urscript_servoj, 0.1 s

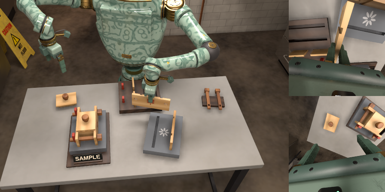R joints 120 44 -107 96 -107 109 -135, 481 -236 1169, 0 0 -100, 51 86 0, 110. L joints 77 46 -78 106 115 -112 7, 450 208 1005, 0 -2 -100, 100 2 -1, 12. Torso joints 393. Base. Camera 1300 371 1968, -66 -15 -74, -23 97 0
servoj([2.0959, 0.7653, -1.8625, 1.6811, -1.8669, 1.9007, -2.3525]) # right
rq_move(0) # right
servoj([1.3405, 0.7977, -1.3600, 1.8553, 2.0117, -1.9512, 0.1176]) # left
rq_move(228) # left
set_torso([0.393])
set_base([0.000, 0.000, 0.0000])

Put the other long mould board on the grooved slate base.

servoj([1.3189, 0.7699, -1.3122, 1.7606, 2.0204, -1.9901, -0.2169]) # left
rq_move(255) # left
set_base([0.000, 0.000, 0.0001])
